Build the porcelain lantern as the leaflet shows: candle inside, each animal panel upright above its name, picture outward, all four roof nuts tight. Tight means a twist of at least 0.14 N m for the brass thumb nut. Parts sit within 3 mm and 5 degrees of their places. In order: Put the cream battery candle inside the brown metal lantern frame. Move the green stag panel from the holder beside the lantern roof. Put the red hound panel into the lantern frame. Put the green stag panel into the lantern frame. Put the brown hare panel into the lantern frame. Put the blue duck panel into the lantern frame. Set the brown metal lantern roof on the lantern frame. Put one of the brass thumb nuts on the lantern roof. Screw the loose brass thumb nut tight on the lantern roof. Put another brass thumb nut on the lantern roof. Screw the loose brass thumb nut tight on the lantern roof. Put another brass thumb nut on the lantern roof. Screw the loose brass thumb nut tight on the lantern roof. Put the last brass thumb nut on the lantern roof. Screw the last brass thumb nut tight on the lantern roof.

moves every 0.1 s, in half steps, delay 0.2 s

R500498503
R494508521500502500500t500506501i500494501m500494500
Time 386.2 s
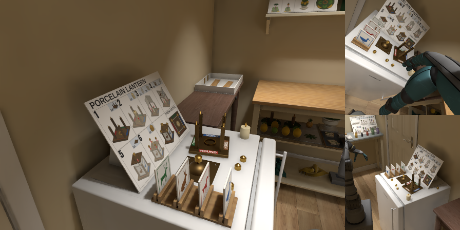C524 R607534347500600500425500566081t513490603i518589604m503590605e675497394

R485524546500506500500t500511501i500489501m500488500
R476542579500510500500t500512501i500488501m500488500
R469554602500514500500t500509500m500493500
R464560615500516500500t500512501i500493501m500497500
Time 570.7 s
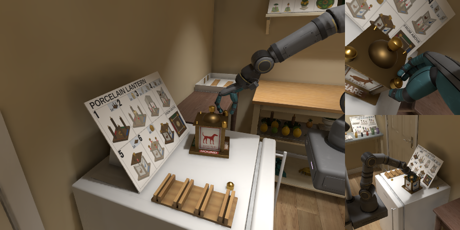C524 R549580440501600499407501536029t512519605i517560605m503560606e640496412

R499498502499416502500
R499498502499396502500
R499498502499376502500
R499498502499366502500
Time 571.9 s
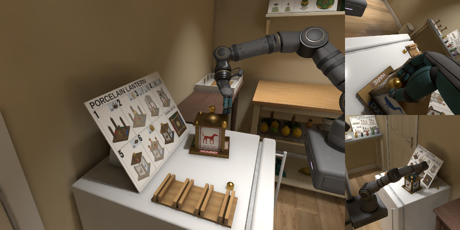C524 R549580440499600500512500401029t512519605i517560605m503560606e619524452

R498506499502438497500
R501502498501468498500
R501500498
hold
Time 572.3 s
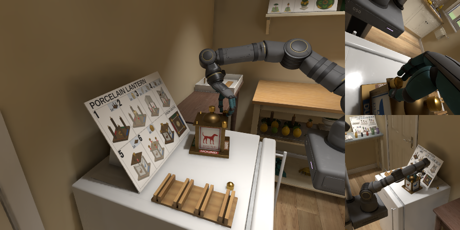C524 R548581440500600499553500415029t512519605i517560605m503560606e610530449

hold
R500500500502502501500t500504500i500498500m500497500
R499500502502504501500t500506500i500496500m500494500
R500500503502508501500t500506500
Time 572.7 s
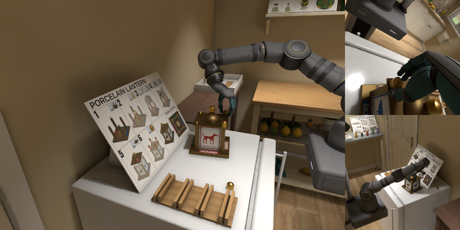C524 R549581440500600500555500417028t512519605i517560605m503559606e609530449

R500500503500512500500t500505499i500496500m500494499
R502500501501524498500i500496500
R502500501500540500500t501500500i500496500m500498500
R500498500500572500500t501508498i500496499m500498499
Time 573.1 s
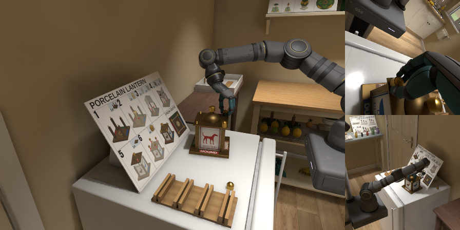C524 R549581440500600500550500413017t512524604i517555605m503552605e610530449

R502498501500604500500t503525491i500486495m501493497
R502498501500628500500t506537480i499478489m501488494e603434509
R503498500499636502500t506536480i499478489
R501498498499638502500t507534482i497479490m500488494
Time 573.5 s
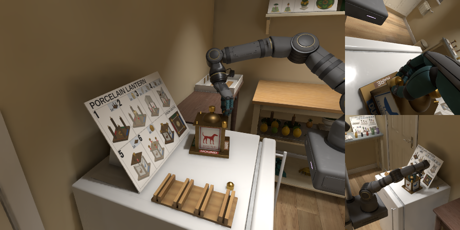C524 R548581440500600501501501400012t511527604i519553605m504551605e621522452

R501496498499638502500t509531484i497481492m500488495
R500496497499640502500t509528487i498483494m500489496
R500498497499640502500t509523491i497487495m501493497
R500498497500640500500t507518494i499490497m501495498
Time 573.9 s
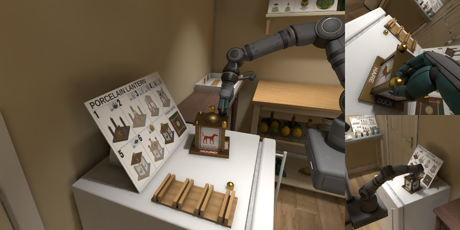C524 R549581440501600501436501423011t509528604i518552605m503551605e634512447

R501500498500636500500t505513496i499493498m501497499
R501500498500616500500t504510497i500495498m500498499
R500500497500596500500t504507498i500496498m500499499
R498498499500578500500t503508498i500495498m500498499
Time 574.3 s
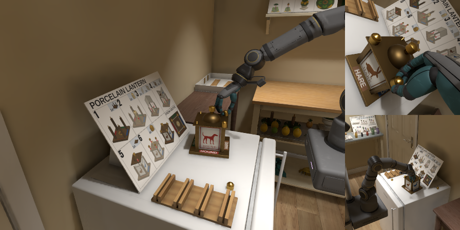C524 R549581440501600500400501500013t513527604i518554605m503551605e640498420

R497498498500572500500t503512497i499491498m501496499
R498498496502572501500t504521492i499486495m501493497
R497498498502574501500t505529487i499481493m501491496
R497498498502576501500t505526488i499482493
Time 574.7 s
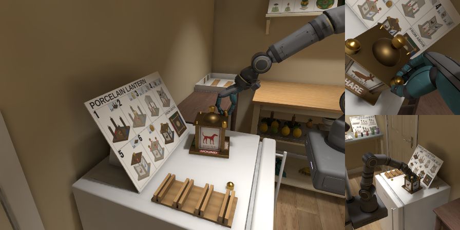C524 R549581440501600499408502539013t513527604i518554605m503551605e639497413

R496498499502588501500t504523490i499484494m500492497
R496498499502608501500t504521491i499485495m500493497
R494498501502626501500t504520492i500486495
R496498502503636500500t504518494i500488496m501494498
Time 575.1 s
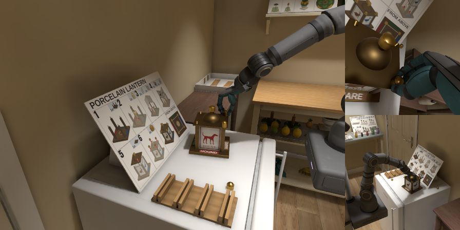C524 R549581440501600498442502581012t513527604i517554605m503550605e635497414

R496498502503638500500t503517494m501495498
R496498502503638500500t504516495i499490497
R496498502503628500500t504514495i499492497m500496498
R499498502501606498500t504513496i499493498m500497499
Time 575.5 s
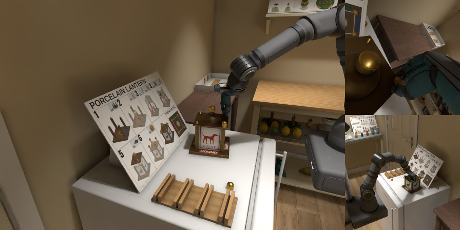C524 R549581440499600499517501599013t512526604i518553605m504550605e620504421

R499498502501574498500
R499498502501542498500t504515495i499491497m500496498
Rt504516495i499490497m500495498
hold
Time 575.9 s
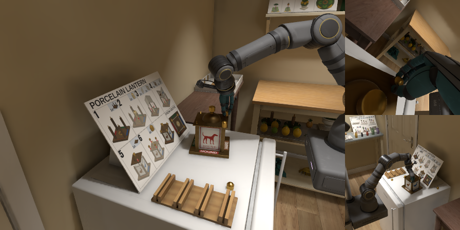C524 R549581440500600500562500578013t513526604i518554605m503551605e609511422

Rt503518494i500488496
R499498504t503517494
R499498504500498500500t502509497i500494498m500498499
R499498504500494500500t500499500i499500500m500499500
R499496504500484500500t500499500i499501500m500501500
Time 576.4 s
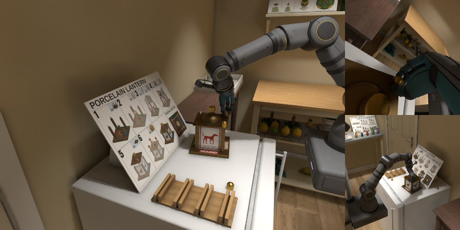C524 R549581440500600500564500577013t513527604i518554605m503550605e609512422

R498494503500470500500t500499500i499502500m500502500
R499492502500446500500t500499500i500502500m500503500
R500494500500414500500t500498500i500503500m500503500e562456491
R502494501500388500500t500494500i500505500m500508500
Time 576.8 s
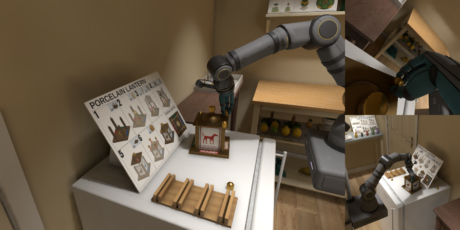C524 R548581440500600500558500581017t513524605i517556605m503552605e610510422

R502494501500374500500t500495500i500502500m501508500
R502494501500372500500i501501500m501504500
R501496498500372500500t500499500
R503498500500376500500
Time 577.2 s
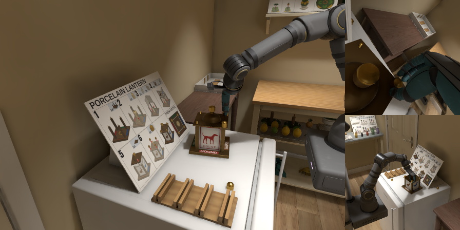C524 R548580440500600500496500600028t512519605i517560605m503560605e626501418

R501500498499386502500
R502500501497398500500
R499498502499410502500
R499498504499418502500
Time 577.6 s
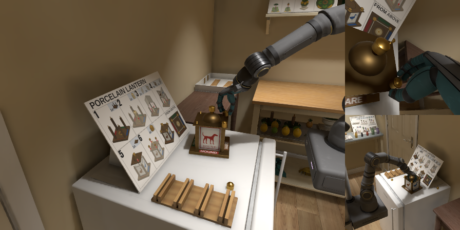C524 R549580440501600500438501578029t512519605i518560605m503560605e636497413

R498498506500426503500
R498498506500426500500
R498498503500420500500
R497498500499412502500e494510555
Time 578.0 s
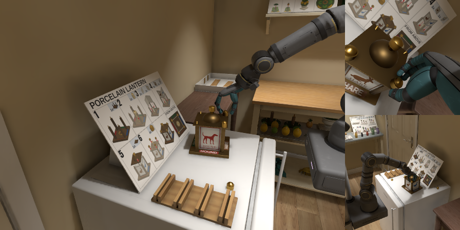C524 R549580440501600500408501539029t512519605i518560605m503560605e640496411

R497498500499402502500
R499498502499390502500
R499498502499378502500
R499500502499372502500
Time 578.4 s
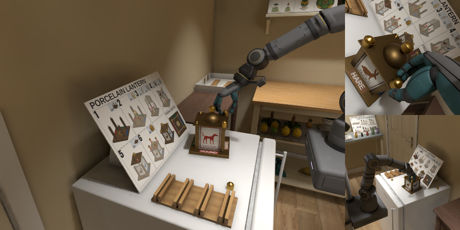C524 R549580440501600500401501484029t512519605i518560605m503560605e638498423

R500500503499370502500
R500502503500370500500
R500502503500370500500
R500504503501370498500
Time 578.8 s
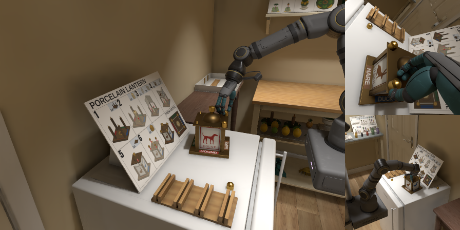C524 R549580440500600500438500422029t512519605i518560605m503560605e631508441

R499504502501372498500
R499506502501372498500
R500506500501384498500
R500506500501408498500
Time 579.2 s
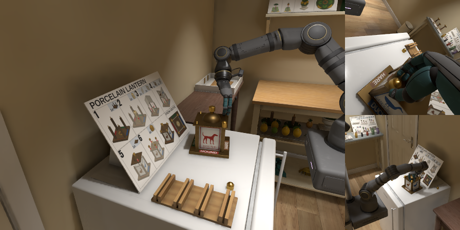C524 R549580440499600500509500400029t512519605i518560605m503560605e616522448

R500504500501440498500
R500502500501468498500
hold
hold
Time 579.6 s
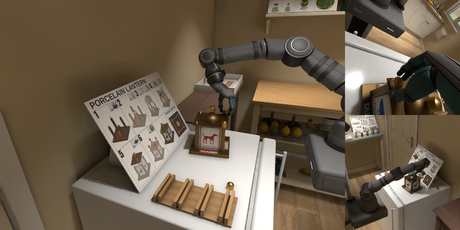C524 R549581440499600500554500416029t512519605i518560605m503560605e608528446

hold
R500500500500502500500t500503500i500498500m500498500
R500500500500504500500t500506500i500495500m500495500
R500500500500508500500m500495500
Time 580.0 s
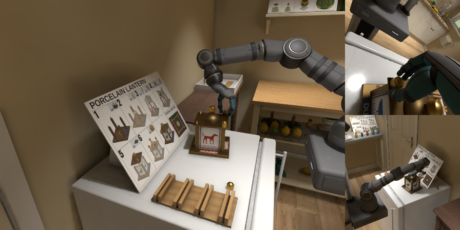C524 R549581440500600500559500419028t512519605i518560605m503560605e607529445

R500500500502512501500t500505500i500495500m500495500
R502498501500524500500t500501500i500499500m500499500
R502498501500540500500t501512496i499493497m500497498
R502498501500574500500t503527488i499483493m500492496
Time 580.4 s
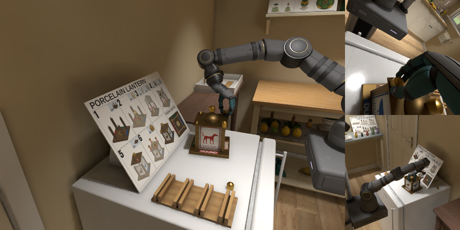C524 R548581440500600501554501416018t512524605i518554606m504554605e608528446

R501498498500604500500t506538478i499475488m500487494
R501498498499628502500
R500498497499636502500t506536479i498474488m501487495
R500496497499640502500
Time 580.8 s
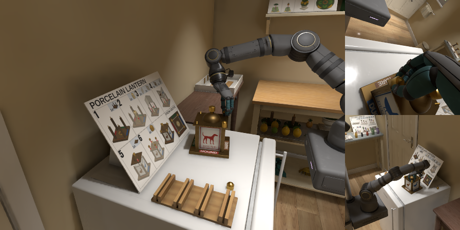C524 R549582441500600501514501401012t513528603i518553604m502552604e615523448

R497498498500640500500t505534481i499477489m502489495
R498498499500640500500t504530485i498481492m501491496
R498498499500638500500t504523490i498486494m501494497
R498498499500638500500t503517494i498491497m500496498
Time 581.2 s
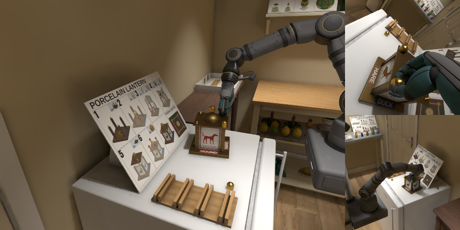C524 R549581440500600500438501422012t512527604i518551605m503552605e631509442

R498500499500634500500t505511496i496495498m500498499
R499500502502616501500t505509498i498495499m501499500
R499498502502594501500i498494498m501498499
R499498502502576501500t505515495i498489496m501496498
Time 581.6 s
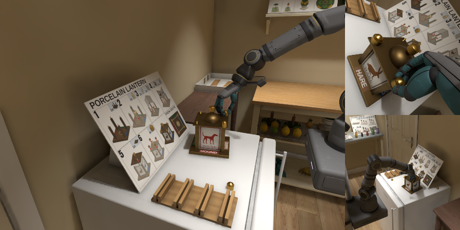C524 R549582440501600500400501498014t511527604i519553605m503553605e638497418

R497498500500570500500t505522491i498484493m500493497
R498500499500570500500t504524490i499482493
R497498500500572500500t504528487i499479491m501491496
R499498502500574500500t505530485i499478490m501490496
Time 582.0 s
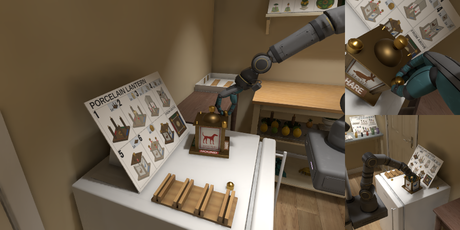C524 R549582440501600500409501540013t513527604i518553605m503552604e639496412

R499498502500580500500t505528486i498479491
R499498502500600500500t505527487i499481492m501491496
R498498503502620501500t504524489i498482493m502492497
R498498503502636501500t504521491i497484494m501493497
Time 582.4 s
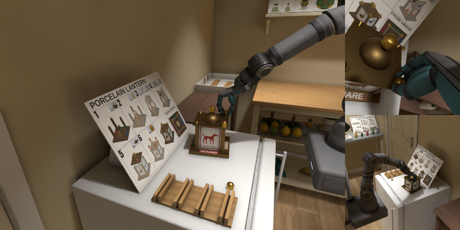C524 R549582440501600499436501577011t512528604i520552605m502552604e636497412

R499498504502640501500t504519492i498485494m501494497
R499500504500640500500t503518493i499486495m501495498
R500500503500634500500t502517494i499487495
R500500503500614500500m501496498
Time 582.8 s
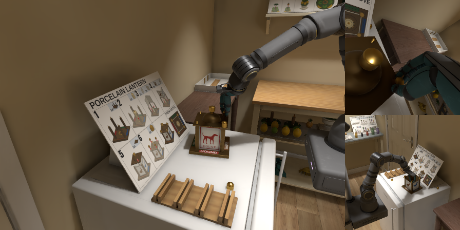C524 R548581440500600500499500600013t513527604i518553605m503552604e625501417

R502500501498588499500
R502498501498550499500t504519493m501495498
R502498501498524499500t504522491i499485494m501494497
Rt505525489i499483493m501493497
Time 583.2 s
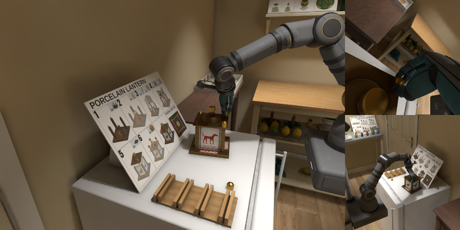C524 R548582440500600500561500579013t512526604i518552605m503552604e609511421

Rt505526488i499482492
Rt505527488m500492496
R502498501t503518494i498488496m500494498
R502498501500494500500t500504499i498498499m500499499
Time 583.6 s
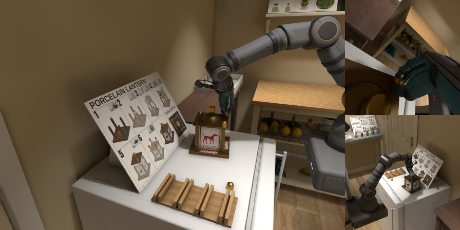C524 R548582440500600500563500577012t512527604i520551605m504552604e609511421

R502496501500488500500t500499500i499501500m500501500
R502494501500474500500t500499500i499502500m500502500
R502492501499456502500t500498500i499502500m500503500
R502492501499424502500t500498500i500502500m500503500
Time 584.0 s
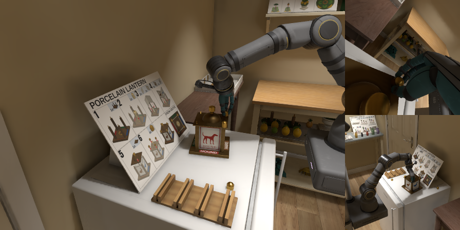C524 R548581440500600500559500581016t512525604i519554605m503553604e610510420

R502494501500396500500t500495500i500504500m500505500
R502494501500378500500i499504500
R500496500500372500500m500503501
R500496500500370500500
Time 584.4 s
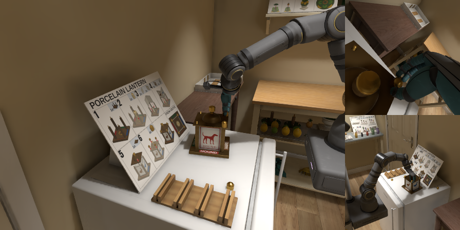C524 R548581440500600499520501598024t512521604i519557605m503558604e617505419

R500498500500372500500t501499500
R502498501500382500500
R502500501499394502500
R502498501499406502500
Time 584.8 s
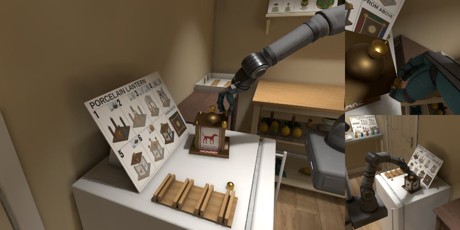C524 R548580440501600500447501585028t512519604i518559605m503560605e632498413

R500498503499418502500
R499496504499426502500
R498498506500430500500
R496500505500424500500
